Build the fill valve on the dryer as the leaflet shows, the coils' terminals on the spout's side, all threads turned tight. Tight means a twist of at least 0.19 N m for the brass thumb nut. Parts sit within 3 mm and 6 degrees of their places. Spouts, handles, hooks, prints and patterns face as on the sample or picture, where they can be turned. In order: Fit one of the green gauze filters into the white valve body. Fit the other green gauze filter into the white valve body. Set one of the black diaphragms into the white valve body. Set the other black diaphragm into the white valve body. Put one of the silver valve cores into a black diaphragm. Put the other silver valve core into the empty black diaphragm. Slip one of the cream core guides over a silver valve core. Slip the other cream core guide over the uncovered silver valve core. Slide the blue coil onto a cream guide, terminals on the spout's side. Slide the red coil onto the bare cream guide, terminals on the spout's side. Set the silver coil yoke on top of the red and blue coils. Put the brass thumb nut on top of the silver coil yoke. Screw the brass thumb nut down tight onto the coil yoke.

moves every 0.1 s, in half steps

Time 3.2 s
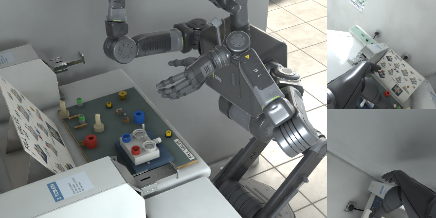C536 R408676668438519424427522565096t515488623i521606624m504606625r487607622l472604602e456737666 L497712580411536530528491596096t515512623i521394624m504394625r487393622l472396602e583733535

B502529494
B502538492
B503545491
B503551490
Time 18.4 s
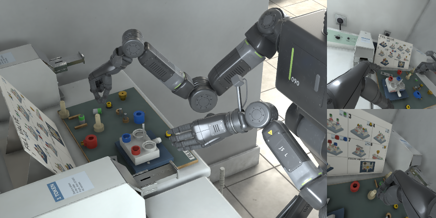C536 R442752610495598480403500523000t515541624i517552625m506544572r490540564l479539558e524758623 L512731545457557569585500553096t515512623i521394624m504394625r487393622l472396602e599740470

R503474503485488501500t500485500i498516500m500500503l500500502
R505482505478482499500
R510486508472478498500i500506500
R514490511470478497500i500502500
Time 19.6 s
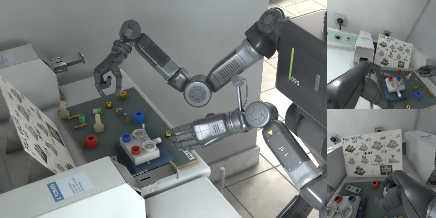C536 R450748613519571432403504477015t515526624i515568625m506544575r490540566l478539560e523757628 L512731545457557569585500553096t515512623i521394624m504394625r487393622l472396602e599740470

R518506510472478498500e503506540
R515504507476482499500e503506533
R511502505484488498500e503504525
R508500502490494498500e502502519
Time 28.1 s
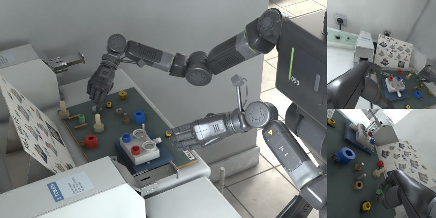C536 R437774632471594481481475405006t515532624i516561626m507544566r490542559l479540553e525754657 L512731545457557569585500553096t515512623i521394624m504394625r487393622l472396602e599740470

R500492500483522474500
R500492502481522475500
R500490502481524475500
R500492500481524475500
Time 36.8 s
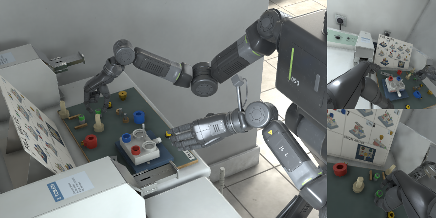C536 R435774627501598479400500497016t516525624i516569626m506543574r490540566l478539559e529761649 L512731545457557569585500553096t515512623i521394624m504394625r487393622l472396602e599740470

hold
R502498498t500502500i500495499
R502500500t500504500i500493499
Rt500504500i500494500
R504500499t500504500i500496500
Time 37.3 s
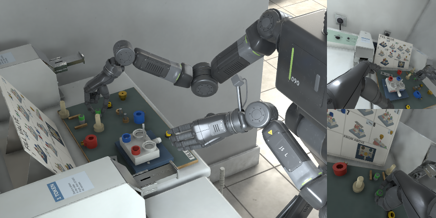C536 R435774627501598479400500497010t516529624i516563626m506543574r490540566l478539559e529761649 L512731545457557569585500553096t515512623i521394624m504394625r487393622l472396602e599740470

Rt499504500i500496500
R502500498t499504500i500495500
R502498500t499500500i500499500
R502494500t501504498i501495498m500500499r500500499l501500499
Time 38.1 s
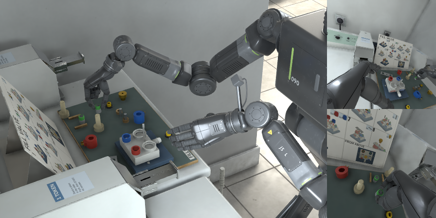C536 R436768626501598479400500497006t515531624i516560625m506544571r490540562l479539557e527760649 L512731545457557569585500553096t515512623i521394624m504394625r487393622l472396602e599740470

R532442450m500500497l501501498
R545458428m500500497r500500497l500500498
R552470413m500500497l500500498
R554474412m500500497r500501497l500500498
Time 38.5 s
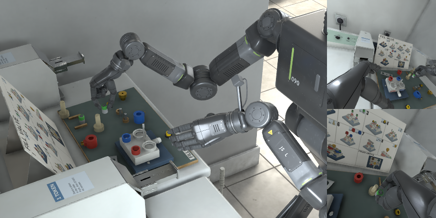C536 R445760611501598479400500497006t515531624i516560625m506544567r490540559l479540554e527760644 L512731545457557569585500553096t515512623i521394624m504394625r487393622l472396602e599740470

R554478412
R554478412m500500497r500501498l500501498
R555478410
R554478414
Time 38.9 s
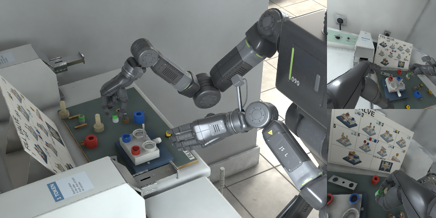C536 R455756593501598479400500497006t515531624i516560625m506544564r490541557l478541552e528763635 L512731545457557569585500553096t515512623i521394624m504394625r487393622l472396602e599740470

R551482417m500501498r499501499l500501499
R545486426
R531500452
R518514475r500502499
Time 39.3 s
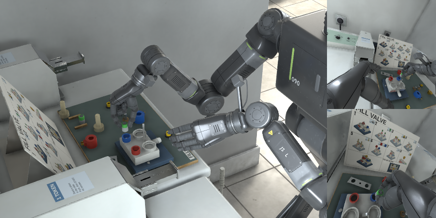C536 R463755580501598479400500497007t515531624i516560625m506545562r490542556l478541551e529763626 L512731545457557570585500553096t515512623i521394624m504394625r487393622l472396602e599740470

R508514493498500498500
R502506498
hold
hold
hold
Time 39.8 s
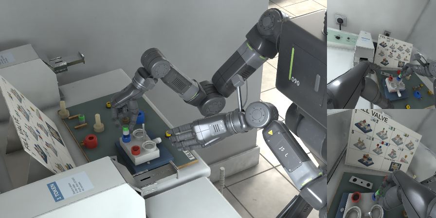C536 R463757580502598479400501497007t515531624i516560625m506545562r490543556l478541551e530764626 L512731545457557569585500553096t515512623i521394624m504394625r487393622l472396602e599740470

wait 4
R502500502
hold
hold
R502498502
hold
hold
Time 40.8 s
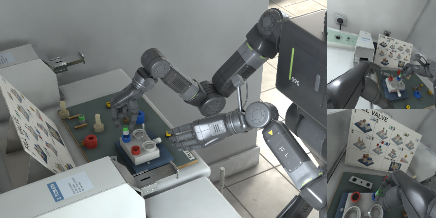C536 R463757580502598479400501497007t515531624i516560625m506545562r490543556l478541551e531765626 L512731545457557569585500553096t515512623i521394624m504394625r487393622l472396602e599740470

R502502500502500502500
R504508501503500505500
R504512501
R502514500502500502500
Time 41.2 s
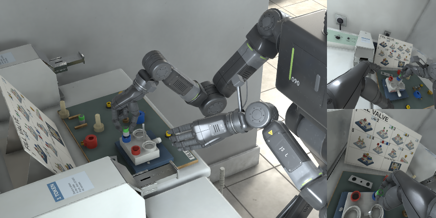C536 R463759580500598480400499497007t515531624i516560625m506545562r490543556l478541551e532766627 L512731545457557569585500553096t515512623i521394624m504394625r487393622l472396602e599740470

R502514500
R502514500
hold
hold
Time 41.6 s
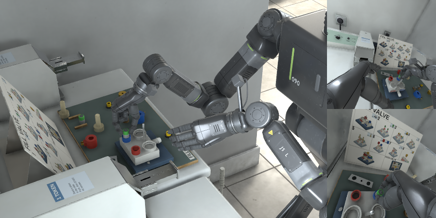C536 R463761580499598480400499497006t515531624i516560625m506545562r490543556l478541551e533767627 L512731545457557569585500553096t515512623i521394624m504394625r487393622l472396602e599740470

hold
R502502502t502519494i503482493m500500502r500499501l501500501
R502504502t504532486i506470485r500499502
R502512502t505539480i508463478m500500501r500500501
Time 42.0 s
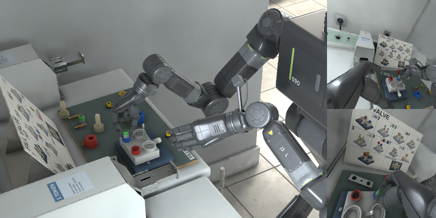C536 R463761580499598480400499497005t516532624i516560625m507545564r490543557l479541551e533767628 L512731545457557570585500553096t515512623i521394624m504394625r487393622l472396602e599740470

R502518502
R502522502i508463478m500500499r500501499l500500499
R502524502
R502524502
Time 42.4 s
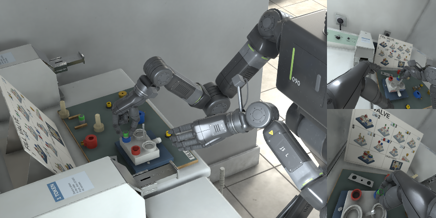C536 R463763580498598480400498497004t516533623i516559625m507545563r490543556l478541551e534768628 L512731545456557570585500553096t515512623i521394624m504394625r487393622l472396602e599740470

R502528502
hold
hold
Rt503529487i506471485
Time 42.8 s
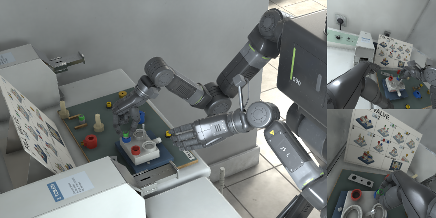C536 R463763580497598479400496497004t516533623i516559624m507545563r490543556l478541551e535768628 L512731545456557570585500553096t515512623i521394624m504394625r487393622l472396602e599740470

R500524502t501511497i502489497
R502514502t500499500i500501500
R502504502i500502500
R502496500t500500499i499503500
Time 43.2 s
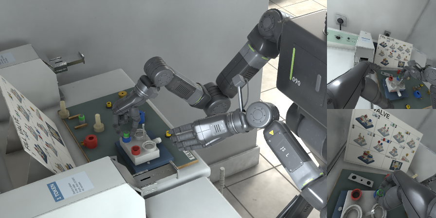C536 R463763580498598480400498497008t516530624i516560624m507545563r490543556l478541551e534768628 L512731545456557569585500553096t515512623i521394624m504394625r487393622l472396602e599740470

R500488500t500499499i499503500
Rt500497499i500504500
Ri500503500
Ri500501500
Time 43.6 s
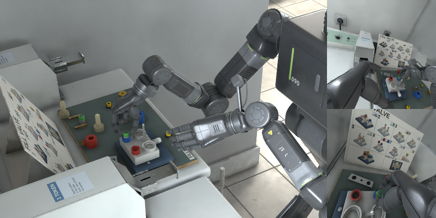C536 R463762580500598480400499497012t516527623i516564624m507545563r490543556l478541551e534767628 L512731545457557570585500553096t515512623i521394624m504394625r487393622l472396602e599740470

Rt500499501i500501501m500499504r500498503l500500502
Ri500501501m500498507r500499503l500499503
R502492500500498500500t499498501i499502500m500499511r500497509l501498508
R502484500500496500500t499505500i500494499m500500507r500498507l501498506
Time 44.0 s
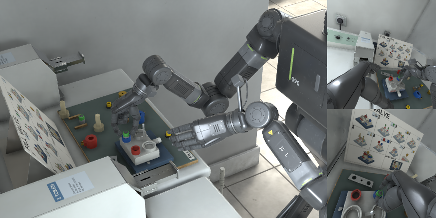C536 R463762580500598480400499496014t516526624i516566625m507543570r490541560l478540555e533767627 L512731545457557569585500553096t515512623i521394624m504394625r487393622l472396602e599740470

R503474503500490500500t499501500i499500500m500501504r500499506l501499505
R507466504500484500500t500504499i500496499r500500502
R516470503498480500500t500499501i500503501l500500501
R526484504498478500500
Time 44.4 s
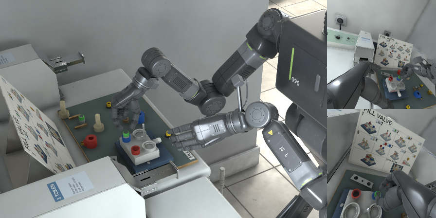C536 R464756580502598480401499487010t515529624i515564625m507544574r490540566l479539559e531765628 L512731545457557570585500553096t515512623i521394624m504394625r487393622l472396602e599740470

R525500506500484500500
R518508504500492500500
R508512502
R504514501
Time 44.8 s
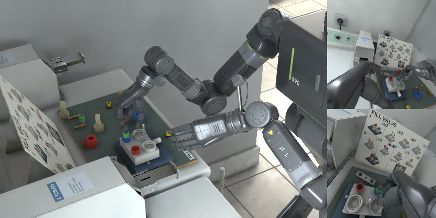C536 R468758581503598480402499480012t515527625i515566626m507544574r490540566l479539560e533766630 L512731545457557569585500553096t515512623i521394624m504394625r487393622l472396602e599740470

R502516500
R502518500500498500500
R502520500
R504524501500500498500
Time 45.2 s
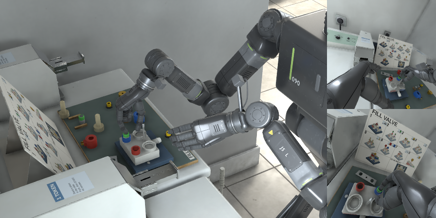C536 R467760581502598479402498479012t515527625i516565625m507544574r490540566l479539560e534768631 L512731545456557569585500553096t515512623i521394624m504394625r487393622l472396602e599740470

R504528501
Ri499502500
hold
hold
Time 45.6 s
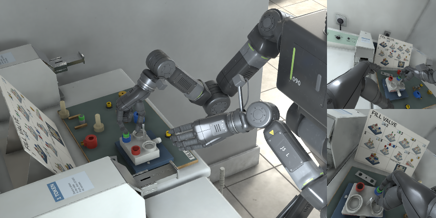C536 R467760581501598479402496479012t515527625i515565624m507544574r490540566l479539560e535768631 L512731545456557569585500553096t515512623i521394624m504394625r487393622l472396602e599740470

hold
R504510501i499503501
R504496501
R502490500i499502501
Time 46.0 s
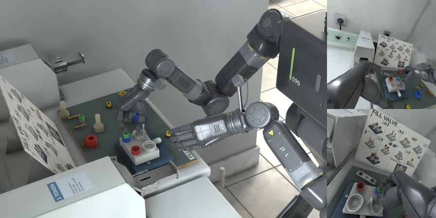C536 R468760581503598480402499479013t515527625i515567625m507544574r490540566l479539560e534768631 L512731545457557569585500553096t515512623i521394624m504394625r487393622l472396602e599740470

R502484500
R502486500i500499500
hold
hold
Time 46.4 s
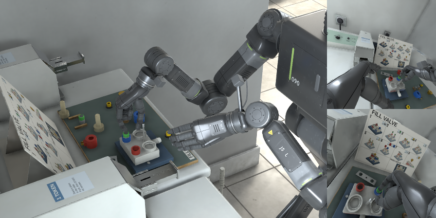C536 R468758581504598480402499479013t515527625i515567625m507544574r490540566l479539560e533767630 L512731545457557570585500553096t515512623i521394624m504394625r487393622l472396602e599740470

hold
hold
R502482500t500498500i500502500
R499470504
R484466517500502500500i500501500
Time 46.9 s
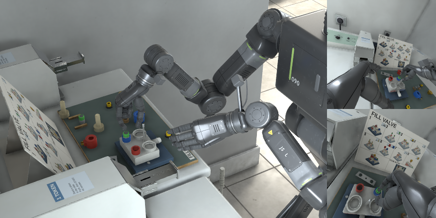C536 R467755581504598480402499479015t515526625i515568625m507544574r490540566l479539560e531765630 L512731545457557569585500553096t515512623i521394624m504394625r487393622l472396602e599740470

R465478535500504500500
R445494555500506500500
R434510567500508500500
R429518572500510500500
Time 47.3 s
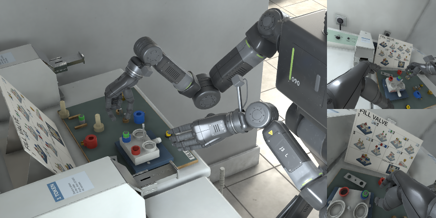C536 R457754591503598480401500483016t515525625i515568625m507544574r490540566l479539560e527762634 L512731545457557569585500553096t515512623i521394624m504394625r487393622l472396602e599740470

R426518574500510502500
R424518573500508502500
R427518572500508502500
R427520570500508500500
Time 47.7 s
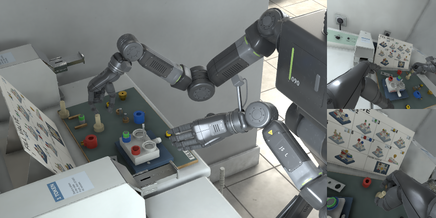C536 R442758606502598479401500489016t515525625i515568625m507544574r490540566l479539560e524758640 L512731545457557569585500553096t515512623i521394624m504394625r487393622l472396602e599740470

R427520570502510500500
R431520569502508502500
R441520561500508502500
R461522538500506502500
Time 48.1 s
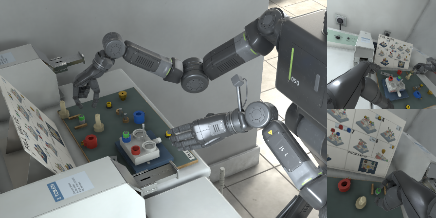C536 R427763620501598479400500494016t515525625i515568625m507544574r490540566l479539560e519752644 L512731545457557569585500553096t515512623i521394624m504394625r487393622l472396602e599740470

R482522518
R497514503
hold
R504498499
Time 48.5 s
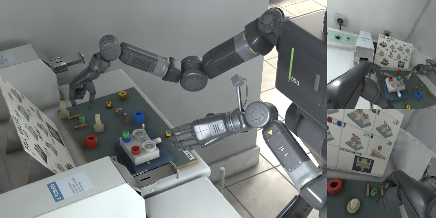C536 R425766622501598479400500496016t515525625i515568625m507544574r490540566l479539560e519751645 L512731545457557569585500553096t515512623i521394624m504394625r487393622l472396602e599740470

hold
R502498498
hold
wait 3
R505496497
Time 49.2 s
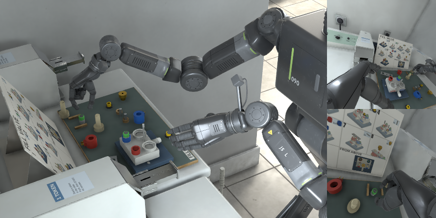C536 R425767622500598479400500496016t515525625i515568625m507544574r490540566l479539560e519751645 L512731545457557569585500553096t515512623i521394624m504394625r487393622l472396602e599740470

hold
hold
hold
R497506493500502500500
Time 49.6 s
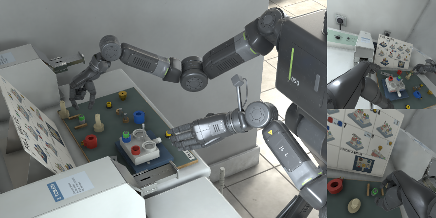C536 R425767622500598479400500496016t515525625i515568625m507544574r490540566l479539560e519752644 L512731545457557569585500553096t515512623i521394624m504394625r487393622l472396602e599740470

R492514488
R489522483
R491526486
R494524489
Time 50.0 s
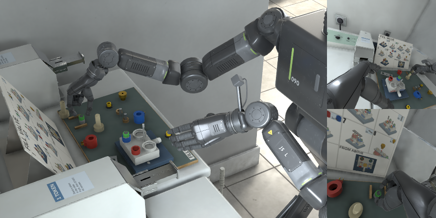C536 R422772619501598479400500497016t515525625i515568625m507544574r490540566l479539560e519752642 L512731545457557569585500553096t515512623i521394624m504394625r487393622l472396602e599740470

R499518494
hold
hold
hold
R502498498
